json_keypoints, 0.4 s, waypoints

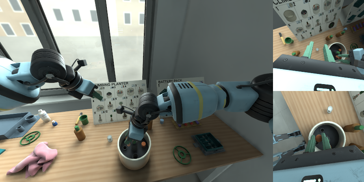R 435 39 168, 2 38 -92, 100 -5 1, 22. L 545 188 320, 50 -24 -83, -43 -91 1, 34. Base. Camera 190 0 565, 86 0 -52, 0 -100 0
{"right": {"points": [432.6, -6.9, 278.8, 414.3, 39.9, 167.8, 456.5, 37.9, 168.1]}, "left": {"points": [485.0, 216.4, 419.7, 533.1, 163.0, 319.8, 556.2, 212.1, 319.4]}, "base": [0.0, 0.0, 0.000]}

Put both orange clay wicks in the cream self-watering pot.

{"right": {"points": [448.6, 13.2, 247.3, 441.5, 59.4, 136.3, 461.4, 58.5, 136.4]}, "left": {"points": [484.9, 216.7, 419.2, 533.0, 163.2, 319.4, 556.2, 212.3, 319.0]}, "base": [0.0, -0.2, 0.000]}
